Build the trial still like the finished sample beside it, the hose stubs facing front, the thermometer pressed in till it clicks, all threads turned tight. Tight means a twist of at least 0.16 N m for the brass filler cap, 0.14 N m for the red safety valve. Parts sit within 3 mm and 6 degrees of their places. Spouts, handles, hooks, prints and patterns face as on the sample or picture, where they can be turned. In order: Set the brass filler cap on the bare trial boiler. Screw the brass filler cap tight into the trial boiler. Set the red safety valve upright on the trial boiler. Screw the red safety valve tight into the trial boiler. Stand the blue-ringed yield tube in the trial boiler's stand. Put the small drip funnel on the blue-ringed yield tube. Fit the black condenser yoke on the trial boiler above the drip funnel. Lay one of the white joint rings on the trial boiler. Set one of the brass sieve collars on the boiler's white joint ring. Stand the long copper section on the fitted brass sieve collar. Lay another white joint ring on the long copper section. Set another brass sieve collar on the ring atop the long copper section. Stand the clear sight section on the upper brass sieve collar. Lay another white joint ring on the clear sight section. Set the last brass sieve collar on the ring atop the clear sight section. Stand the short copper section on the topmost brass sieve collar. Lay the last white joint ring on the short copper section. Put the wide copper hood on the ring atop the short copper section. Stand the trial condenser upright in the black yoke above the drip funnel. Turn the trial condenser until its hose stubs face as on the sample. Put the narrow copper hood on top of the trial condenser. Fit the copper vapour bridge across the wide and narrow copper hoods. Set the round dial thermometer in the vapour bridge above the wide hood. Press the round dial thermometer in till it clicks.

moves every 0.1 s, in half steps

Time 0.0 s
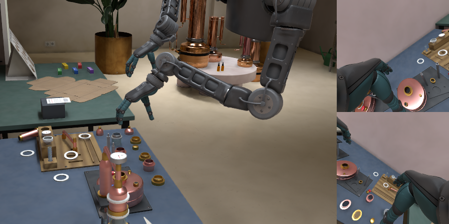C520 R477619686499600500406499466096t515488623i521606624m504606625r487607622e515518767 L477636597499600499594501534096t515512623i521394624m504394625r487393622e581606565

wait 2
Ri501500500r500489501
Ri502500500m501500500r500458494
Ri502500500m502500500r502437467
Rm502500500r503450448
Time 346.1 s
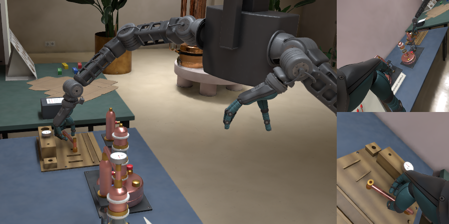C520 R394701699529594518419534452021t515530624i524565625m506566625r490540566e460592740 L563614538500600499599500484096t515512623i521394624m504394625r487393622e657615554

Rt501511498i499495499m500495499r500500497
R500500500t500501500i500499500m500499500r500501500
Rt500504499i500498500m500498500r500501499
Rt500508497i500496499m500496499r500500497
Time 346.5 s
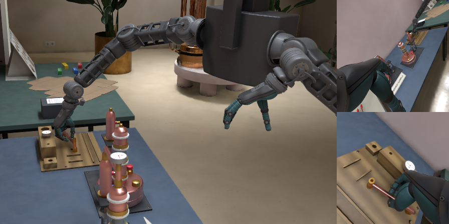C520 R395702699529594518419534452014t516534623i523562625m506563624r490541565e460593740 L563614538500600499599500484096t515512623i521394624m504394625r487393622e657615554

Rt501514495i499493498m500493497r500500497
Rt501512496i499493498r500500497
Rm499494498r500500497
Ri499493498m499494498
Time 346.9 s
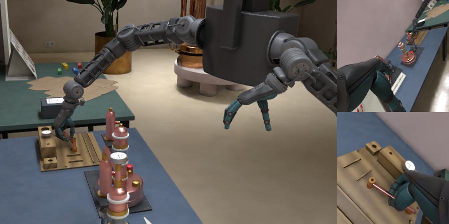C520 R395702699529594518419534452009t516537622i523561624m506561624r490541560e460593740 L563614538500600499599500484096t515512623i521394624m504394625r487393622e657615554

Rr500501497
Rt501512496i499493498m500493498
Rr500501498
R498492500
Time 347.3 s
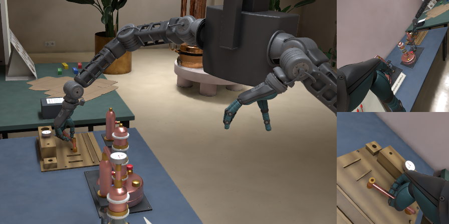C520 R395702699529594518419534452009t515537622i523560624m506560624r490542557e460593740 L563614538500600499599500484096t515512623i521394624m504394625r487393622e657615554

R498484500i499493498r500501499
R498472500
R500466500
R500468500
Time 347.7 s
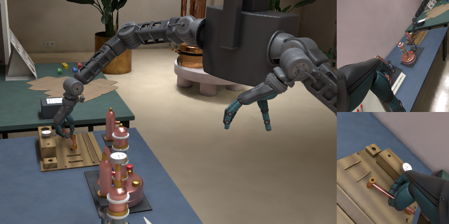C520 R394697699529594518419534452009t515537623i523560625m506560625r490543556e460590742 L563614538500600499599500484096t515512623i521394624m504394625r487393622e657615554

R500478500
R500490498
hold
R500498500
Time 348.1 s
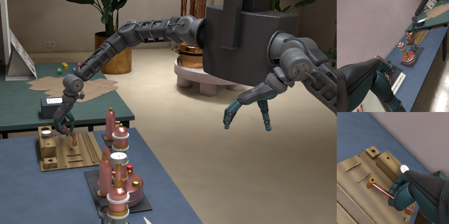C520 R394695699529594518419534452009t515537623i523560625m506560625r490543556e460588743 L563614538500600499599500484096t515512623i521394624m504394625r487393622e657615554

hold
R500498500
R506494492
R511484482
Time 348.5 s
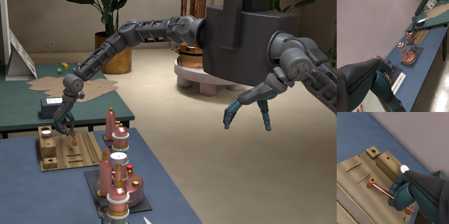C520 R395694698529594518419534452009t515537623i523560625m506560625r490543556e460588743 L563614538500600499599500484096t515512623i521394624m504394625r487393622e657615554

R521466467500502500500
R530450451500504500500
R538436439
R542430430500504502500
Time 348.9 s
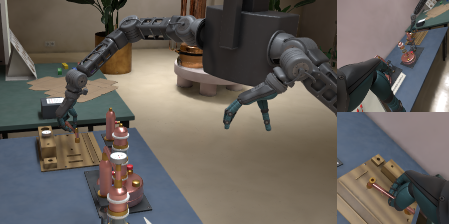C520 R401685689529594517418534454009t515537623i523560625m506560625r490543556e461583745 L563614538500600499599500484096t515512623i521394624m504394625r487393622e657615554

R541426428
R541426428500504500500
R541426426498504500500
R541430426500504500500t502513496i499492498m499492497r500501499
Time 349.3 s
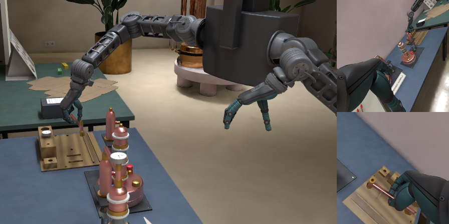C520 R409670674528595516416532456009t515537623i523560625m506560625r490543556e462579746 L563614538500600499599500484096t515512623i521394624m504394625r487393622e657615554

R543432426500504500500
R543432424500504500500
R545432422500504500500
R545434424500504500500e481514473
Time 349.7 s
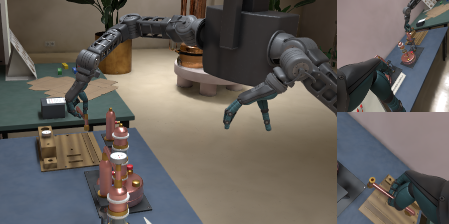C520 R418656659528595515415532459008t516537623i523560625m506560625r490544555e460581744 L563614538500600499599500484096t515512623i521394624m504394625r487393622e657615554

R547434424500504500500e479514467
R547434424500504500500e477516463
R549434426500504500500
R549434426500504500500
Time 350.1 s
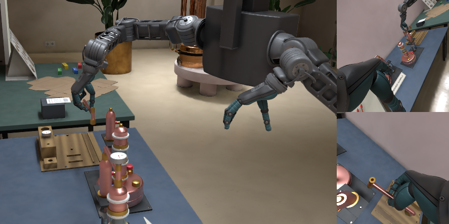C520 R428643643528595514413531461008t516537623i523560625m506559625r490544555e455584736 L563614538500600499599500484096t515512623i521394624m504394625r487393622e657615554

R551434426500504502500
R553436426500504502500
R555436428500504500500
R557438428498504500500
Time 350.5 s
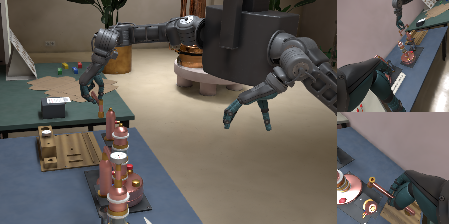C520 R439630628527595513412530464008t516537623i523560625m506559625r490544555e450589722 L563614538500600499599500484096t515512623i521394624m504394625r487393622e657615553

R559448426500504500500
R561460422500504502500t500514495i499492497
R559478424500504502500e489510406
R552496432500504500500e495508420
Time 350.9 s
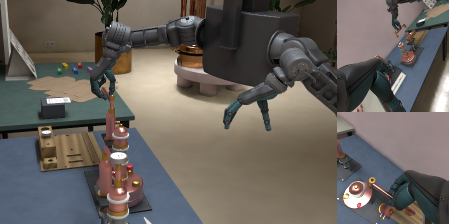C520 R451621613527596512410529467008t515537623i523560625m506560625r490544555e446591702 L563614538500600499599500484096t515512623i521394624m504394625r487393622e657615553

R536508453
R523512469
R509508486
hold
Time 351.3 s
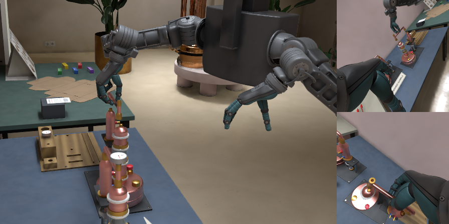C520 R457623605527595512410530468008t515537623i523560625m506560625r490544555e446593694 L563614538500600499599500484096t515512623i521394624m504394625r487393622e657615554

hold
hold
R502506506498500500500
R504512512498500498500
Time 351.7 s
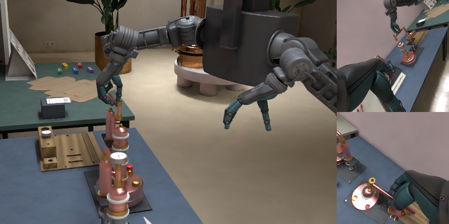C520 R457624606527596511410529467008t515537623i523560625m506560625r490544555e447593694 L563614538500600499599500484096t515512623i521394624m504394625r487393622e657615554

R505518516
R504520512500498496500
R502518506
R500516504
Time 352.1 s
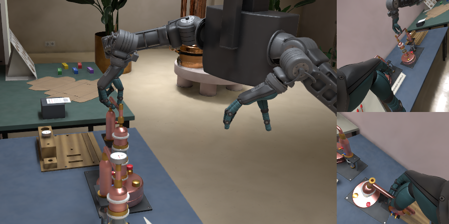C520 R458628608529595511411531467008t515537623i523560625m506560625r490544555e447595698 L563614538500600499599500484096t515512623i521394624m504394625r487393622e657615554

R500516502
R500516500
R500514498
R498514498
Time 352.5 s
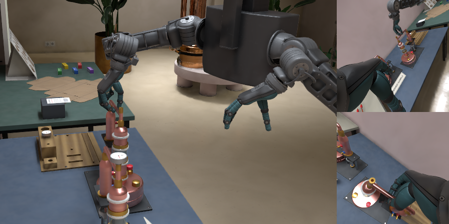C520 R458631608529595511411531467008t515537623i523560625m506560625r490544555e447596699 L563614538500600499599500484096t515512623i521394624m504394625r487393622e657615554

R500510500
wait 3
Rt500507498i500496499m500497499
Rt500499500i500499500m500499500
Rt500498500i500502500m500502500
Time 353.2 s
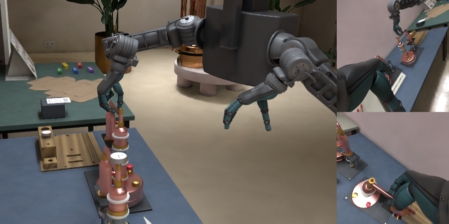C520 R458632608529595511411531467011t515535624i524560625m506560625r490544555e447596699 L563614538500600499599500484096t515512623i521394624m504394625r487393622e657615554

Rt500497500i500504500m500504500
hold
Ri500502500
Rt500498500i500501500m500501500r500498504
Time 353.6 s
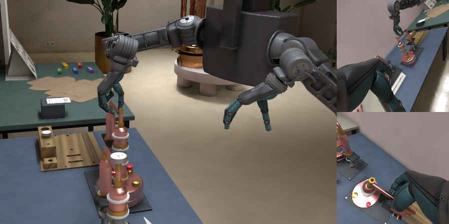C520 R458632608529595511411531467016t515533623i523563625m506564625r490544556e447596699 L563614538500600499599500484096t515512623i521394624m504394625r487393622e657615554

Rt500497500m500501500r500497506
R500494500t500497501i500501500r500498507
R500482500r500499506
R498466500t500487500i500513500m500513500r500499504
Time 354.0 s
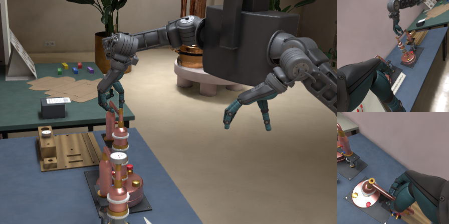C520 R458629608529595511411531467021t515529624i524565625m506565625r490541564e447596699 L563614538500600499599500484096t515512623i521394624m504394625r487393622e657615554

R498452500t500482500i500517500m501517500
R488452504498498502500t500485500r500500501
R475468515498494502500i500507500m500507500r500500501
R453492530498488502500
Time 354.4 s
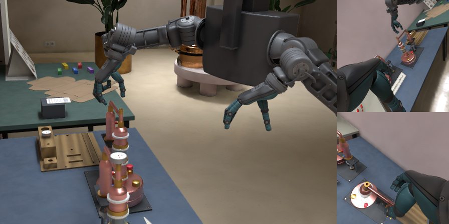C520 R455622610528595511412530464054t515512624i524581625m506581625r490540566e446593699 L563614538500600499599500484096t515512623i521394624m504394625r487393622e657615554

R431512543496484502500
R420526553494480504500
R416536559494478504500e515480596
R418540563494476506500
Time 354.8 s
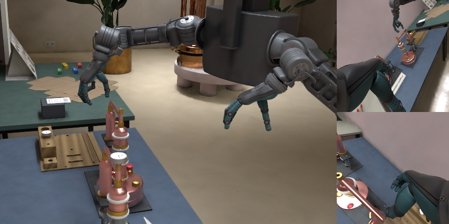C520 R438627621524596511417526450055t515512624i524582625m506582625r490540566e448590716 L563614538500600499599500484096t515512623i521394624m504394625r487393622e657615554

R420544563492474506500
R424550565492474506500
R426552567492474504500
R428554567494474506500
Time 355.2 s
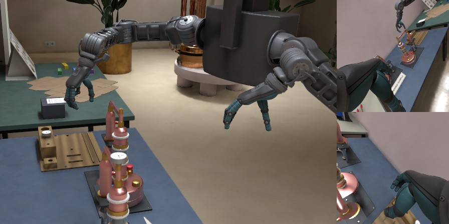C520 R422637634518598510427520434055t515512624i524582625m506582625r490540566e454586732 L563614538500600500599500484096t515512623i521394624m504394625r487393622e657615554

R430556567494474506500
R432560566492474506500
R434560568492474506500
R436560568492472506500
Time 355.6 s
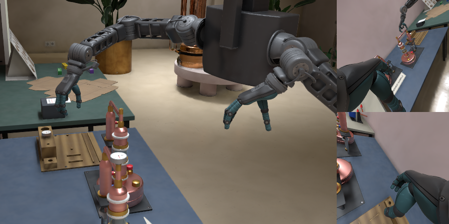C520 R408649648512599509440514421055t515512624i524582625m506582625r490540566e458582741 L563614538500600499599500484096t515512623i521394624m504394625r487393622e657615554

R436562568492472506500
R436562568492474506500
R438562568494474506500
R436562568494474506500
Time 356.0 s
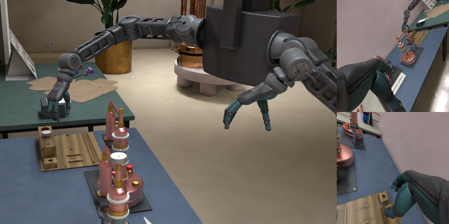C520 R395662662507600506456508411055t515512624i524582625m506582625r490540566e459582743 L563614538500600499599500484096t515512623i521394624m504394625r487393622e657615554

R436564568494474506500
R436564568494476506500
R436562566494476506500
R436558562494478506500e486552454
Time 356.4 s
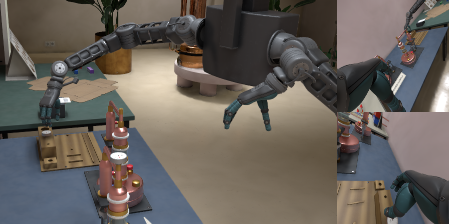C520 R382675676503600502471503404055t515512624i524582625m506582625r490540566e458590738 L563614538500600499599500484096t515512623i521394624m504394625r487393622e657615554

R442556558496480506500e486554444
R454544546496484506500e486548442
R469532533498490504500
R481518519
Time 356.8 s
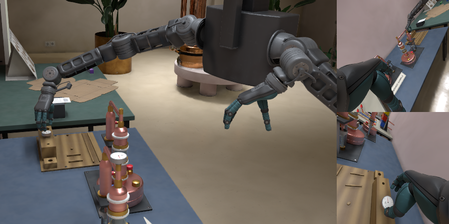C520 R374683684500600499481499402055t515512624i524582625m506582625r490540566e455600727 L563614538500600499599500484096t515512623i521394624m504394625r487393622e657615554

R490506508502498502500
hold
R500500502
R500500502500500500500
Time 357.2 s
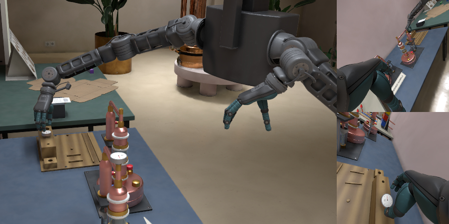C520 R373684685499600500481500402055t515512624i524582625m506582625r490540566e455601725 L563614538500600499599500484096t515512623i521394624m504394625r487393622e657615554

hold
R500500500
R500504498
R500510498
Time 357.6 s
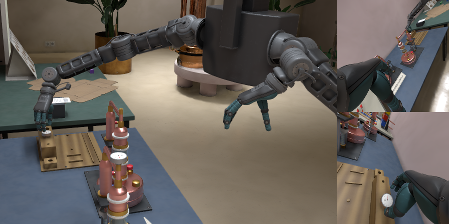C520 R373684685500600500481500402055t515512624i524582625m506582625r490540566e455601725 L563614538500600499599500484096t515512623i521394624m504394625r487393622e657615554

R500520498
R502530500
R502532500t500505500i500498500m500499500
R502526500t501514499i500494500m500494499r500501498
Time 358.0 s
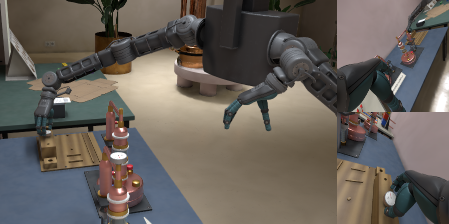C520 R373690685500600500481500402052t515514624i524581625m506581625r490540566e454605721 L563614538500600499599500484096t515512623i521394624m504394625r487393622e657615554

R500514500t500506500i500497500m500497500r500501500
R498506500t500497500r500500501
Ri500501500
Ri500501500
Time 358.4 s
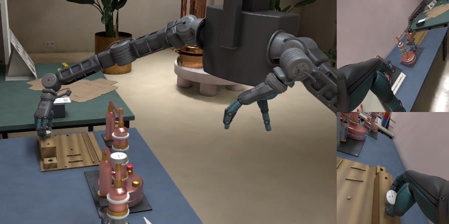C520 R373691685500600500481500402049t515515624i524578625m506579625r490540566e454606718 L563614538500600499599500484096t515512623i521394624m504394625r487393622e657615554

Rt500504500i500495500m500495500
Ri500495500
Rt500505500i500495500
Rt500504500i500495500m500496500
Rt500504500i500495500m500496500
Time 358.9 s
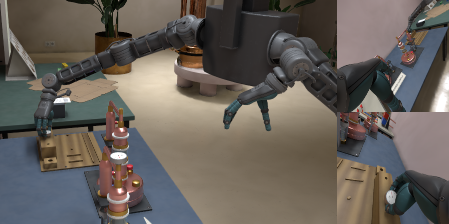C520 R373691685500600500481500402039t515520624i524573625m506573625r490540566e454606718 L563614538500600499599500484096t515512623i521394624m504394625r487393622e657615554

Rt500499500i500501500m500496500
Rt500507499i500497499m500498499r500500499
Rt502522495i499490498m500492497r500500497
Rt503534489i498484496m500486495
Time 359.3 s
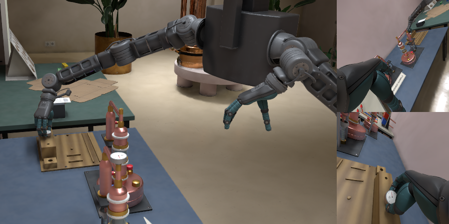C520 R373691685500600500481500402035t515522624i524571625m506572625r490540564e454606718 L563614538500600499599500484096t515512623i521394624m504394625r487393622e657615554

Ri498484496r500500497
Rt503532489i498482495m500483494r500500497
Rt503532489i498481495r500500497
Rt503533488r500500497
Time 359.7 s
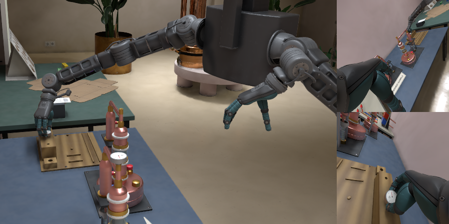C520 R373691685500600500481500402034t515522624i525571625m507571625r490540561e454606718 L563614538500600499599500484096t515512623i521394624m504394625r487393622e657615554

Rt504534488m499483494r500501497
Rt504535487
Rt504536486i497481494m499482493r500501498
R500496500i497480494r500501498
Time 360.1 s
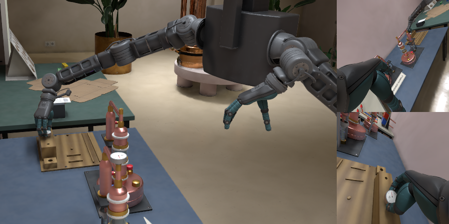C520 R373691685500600500481500402033t515523624i525571625m506571625r490542558e454606718 L563614538500600499599500484096t515512623i521394624m504394625r487393622e657615554

R500490500
R500480502
R500468502t505536486r500501499
R500466500
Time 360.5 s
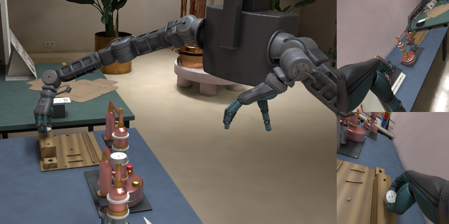C520 R373686685499600500481500402033t515523624i525571625m506571625r490543556e455604722 L563614538500600499599500484096t515512623i521394624m504394625r487393622e657615554

R500474500
R500486500
R500494500
hold
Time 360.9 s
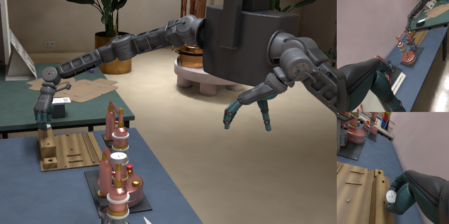C520 R373684685500600500481500402033t515523624i525571625m506571625r490543556e455602725 L563614538500600499599500484096t515512623i521394624m504394625r487393622e657615554

hold
hold
R508494492
R517484481
R531470469
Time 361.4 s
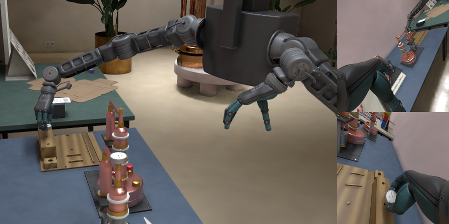C520 R374682683499600500481500402033t515523624i525571625m506571625r490543556e455600728 L563614538500600499599500484096t515512623i521394624m504394625r487393622e657615554

R544458454
R558448442
R566442436500502498500
R568440434
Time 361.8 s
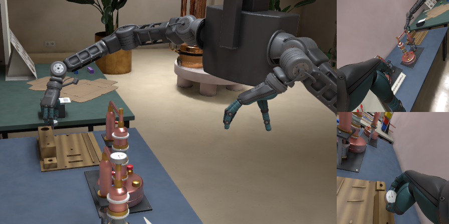C520 R385672672499600500481500402033t515523624i525571625m506571625r490543556e458590738 L563614538500600499599500484096t515512623i521394624m504394625r487393622e657615554

R568440432
R567440430
R567440430
R566440432
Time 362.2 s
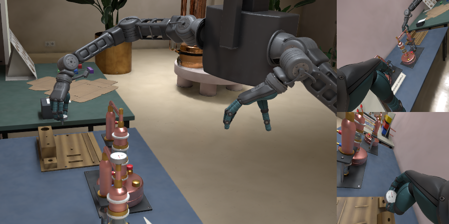C520 R399660658500600500480500402033t515523624i525571625m506571625r490543556e460583743 L563614538500600499599500484096t515512623i521394624m504394625r487393622e657615554

R566440432498500498500
R566440432
R566440432
R566440432
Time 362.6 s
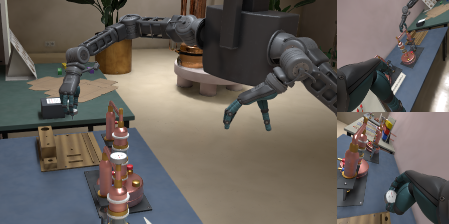C520 R412648644500600500480500402033t515523624i525571625m506571625r490543556e460581743 L563614538500600499599500484096t515512623i521394624m504394625r487393622e657615554

R566440432
R565440430500502498500
R567442430e483510475
R568442432
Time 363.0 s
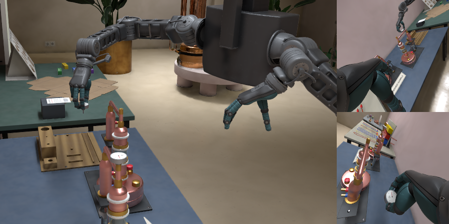C520 R426636630501600500479500402033t515523624i525571625m506571625r490543556e457583739 L563614538500600499599500484096t515512623i521394624m504394625r487393622e657615554

R566440432
R568444432
R567444430
R570446431
